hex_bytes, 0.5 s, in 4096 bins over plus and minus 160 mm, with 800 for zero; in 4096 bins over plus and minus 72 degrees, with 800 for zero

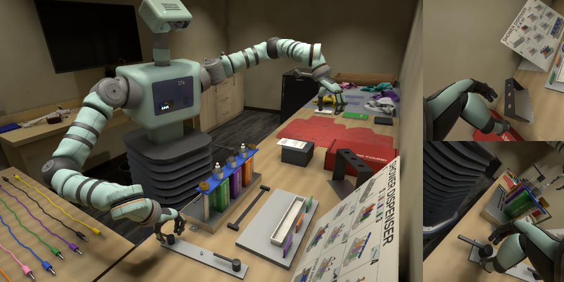R -146 511 527, 0 100 0, 74 0 67, 36, tips 12 16 104, 20 63 105, 5 65 105. L 395 263 826, 0 100 -1, -58 1 82, 48, tips 13 -9 105, 20 -69 105, 6 -70 105. Base. Camera 544, -2 40 92, 100 6 0

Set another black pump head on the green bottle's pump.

80580B870800800800BBA8028438018007BA8007FF7B380080080080080080080066D800800800800800800800800800800800800
